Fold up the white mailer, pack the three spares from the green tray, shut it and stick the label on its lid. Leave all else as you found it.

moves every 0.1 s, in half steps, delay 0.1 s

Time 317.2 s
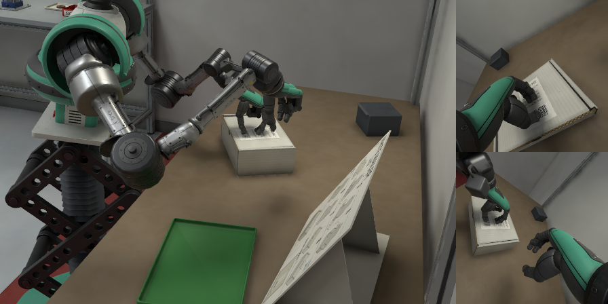C527 R544639570509599514556483581035t515522624i524572626m506572626r490540566l478539560e466635502 L530665619500600497402499482025t515474624i524434625m506434624r490460566l479460559e467661678

L498522501
Li499497501
Lm500496502
Li500497501
R503504501
Li500497501
Li500496501
Lm501495502
Li500496502
L496522502503500501500i501496502m501495503
L496524502502500495500
L496526502503500492500
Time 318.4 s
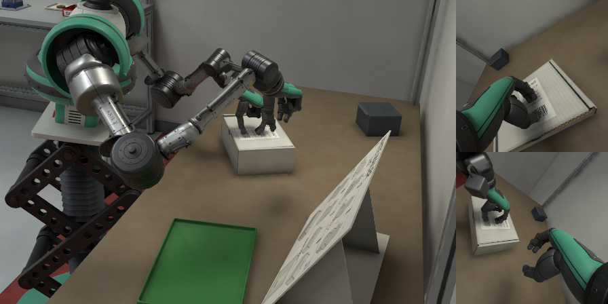C527 R544639570509599514556483581035t515522624i524572626m506572626r490540566l478539560e466635502 L530665618501600498402500482026t515474624i523433625m507433625r490460566l479460559e466661678

L496524502504500489500i501496501
L498524501504500489500m500496502
L498524501504500489500i500500499
L501524502503500492500i499502499
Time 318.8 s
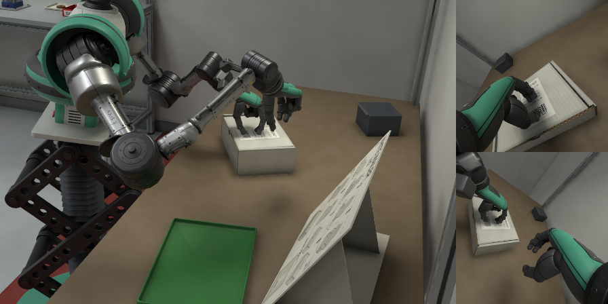C527 R544639570509599514556483581035t515522624i524572626m506572626r490540566l478539560e466635502 L529665619510600499402509482027t515472623i524430627m507431627r490460566l479460559e464662680

L501524502t500503502i499503499m499501499
Lm499503498
L504522503t500504502m500503498
Lt500505502m500502499
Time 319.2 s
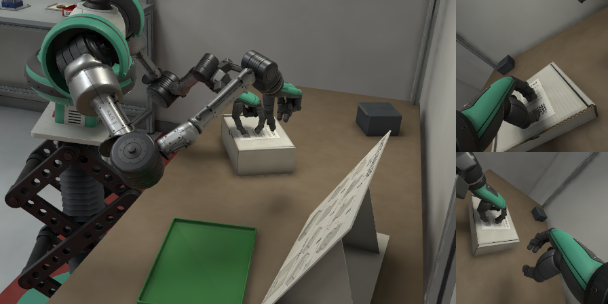C527 R544639570510599514556483581035t515522624i524572626m506572626r490540566l478539560e466635502 L529665618513599499402513483025t515471624i523432625m506430626r490460566l479460559e464662681

hold
Lt500506501m500501500
Lt500506501
hold
L503500501t500506501
L503494501t500507502
L502476504
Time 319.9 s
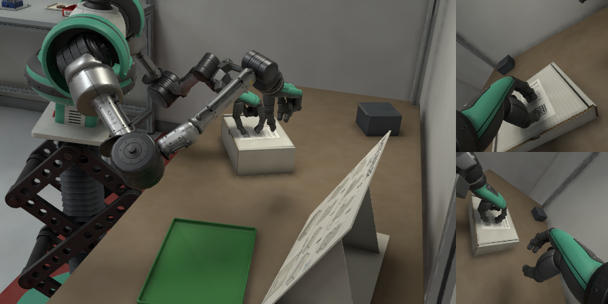C527 R544639570509599514556483581035t515522624i524572626m506572626r490540566l478539560e467635502 L529665619513599500402512482025t516473624i523433625m506433625r490460566l479460559e464662681

L498448514501504497500t500499500
L494426538501514497500t500496499
L493432581501526497500t500495499
L493450622501536497500t500497499
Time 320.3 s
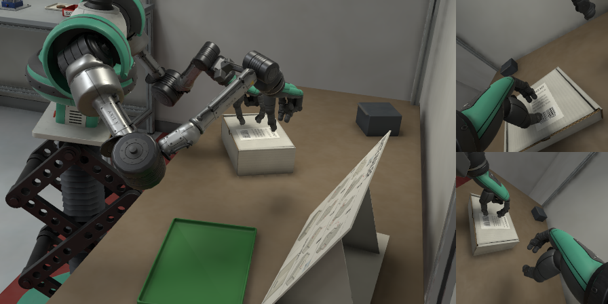C527 R544639569509599514556483581035t515522624i524572626m506572626r490540566l478539560e467635502 L529655622514599500402514486029t515477625i523433625m506433625r490460566l479460559e467660682

L493460646501544497500
L492460653500548496500
L484460655499548494500
L479460648499546494500
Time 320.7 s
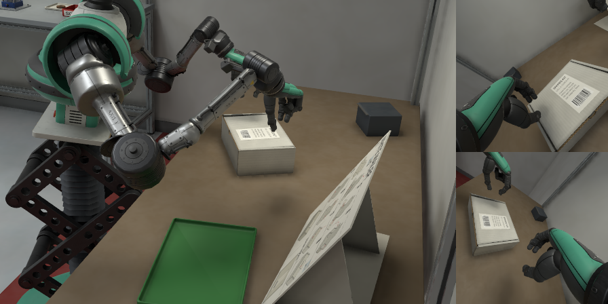C527 R544639570509599514556483581035t515522624i524572626m506572626r490540566l478539560e466635502 L528646648516599497402516515026t515474624i523433625m506433625r490460566l479460559e455656705

L480462637500542496500e422472558
L487468615500534496500e451484528
L493480581499524498500
L498490550500516500500
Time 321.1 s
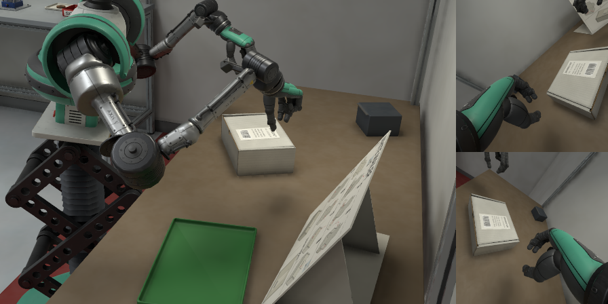C527 R544639570509599514556483581035t515522624i524572626m506572626r490540566l478539560e466635502 L524638674518598493412520543026t515474624i523433625m506433625r490460566l479460559e438651718

L500498522
hold
hold
hold
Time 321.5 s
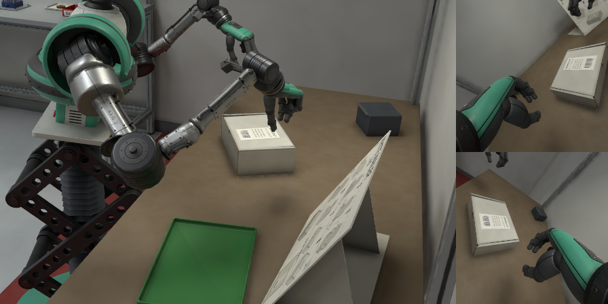C527 R544639570509599514556484581035t515522624i524572626m506572626r490540566l478539560e466635502 L524636681518598491415520549026t515474624i523433625m506433625r490460566l479460559e437650719

hold
hold
hold
hold
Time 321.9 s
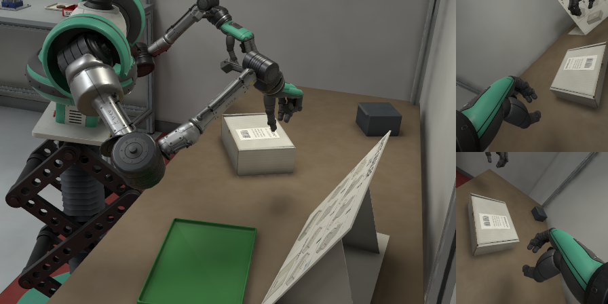C527 R544639570509599514556484581035t515522624i524572626m506572626r490540566l478539560e466635502 L524636681518598491415520549026t515474624i523433625m506433625r490460566l479460559e437650719

hold
hold
hold
hold
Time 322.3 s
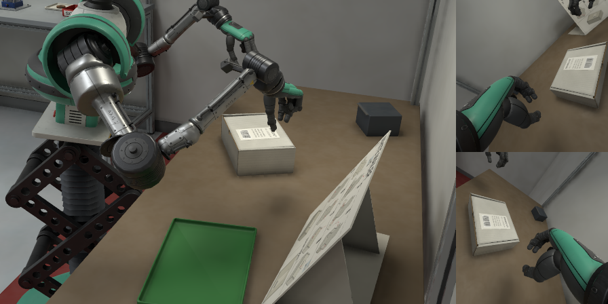C527 R544639570509599514556484581035t515522624i524572626m506572626r490540566l478539560e466635502 L524636681518598491415520549026t515474624i523433625m506433625r490460566l479460559e437650719

done
